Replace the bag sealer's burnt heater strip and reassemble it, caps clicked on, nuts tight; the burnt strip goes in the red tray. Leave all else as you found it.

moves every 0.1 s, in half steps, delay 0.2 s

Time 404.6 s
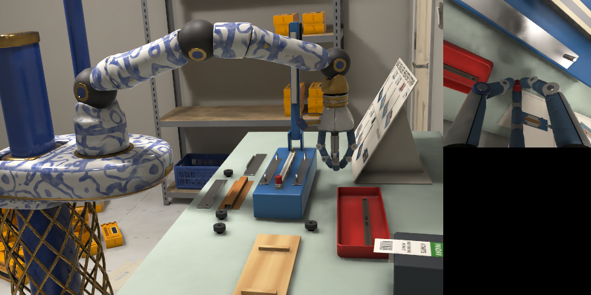C516 R564605564500600500525500597011t500487646i512507646m488506646e484522559

R430484565
R428498569
R430502565
R445506550
R462510534
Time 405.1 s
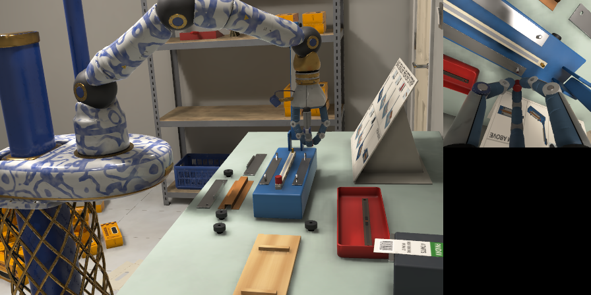C516 R547598580501600499525501597011t500487646i512507646m488506646e473505560

R481508519
hold
hold
hold
R500502500t500513494i485491491m516491491
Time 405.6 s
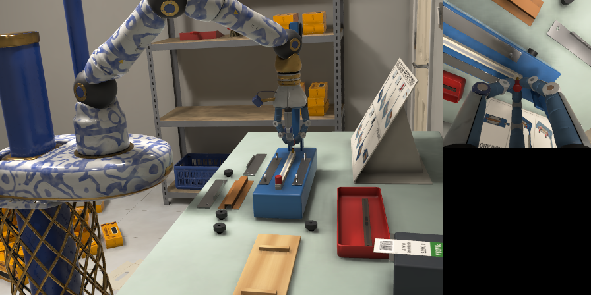C516 R540599587500600500526500597011t500487646i512507646m488506646e471502561

R500506500t500518490i479488486m522488485
R500510500i479488485m522487485
R500512500
R500512500
R500510500i480488486
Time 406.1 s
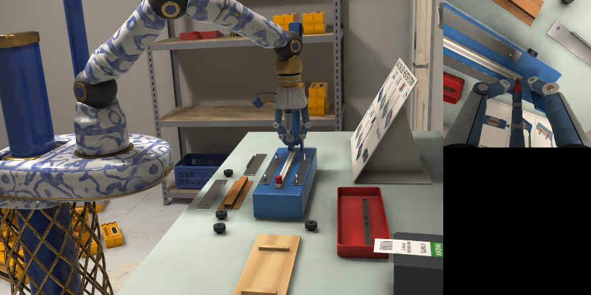C516 R540601587500600500525500597009t500488646i511506645m488506646e472503561

R500512500
R500514500
R500512500
R497510499
R497510499
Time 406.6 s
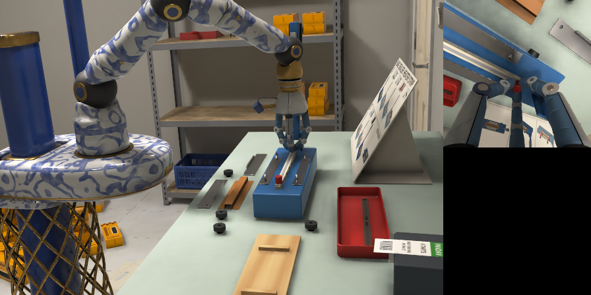C516 R541604587500600500526500597009t500488646i511506645m488506646e473505560

R500512500
R500512500i480490487
R500500500
hold
hold
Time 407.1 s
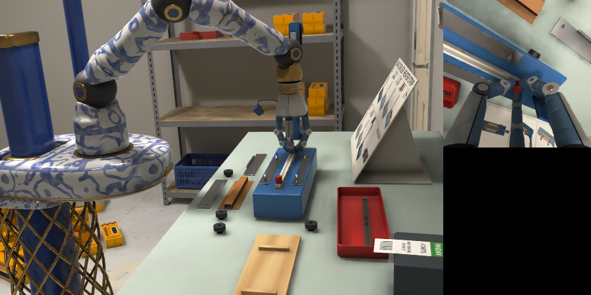C516 R540605587500600500526500597009t500488645i510506645m488506646e473505561

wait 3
Rt500512494i484492491m517490489
Rt500504498i494497497m506496497
Rt500499500i501500500m499500500
Rt500499500i501500500m499500500
Rt500498500i501501500m499501500
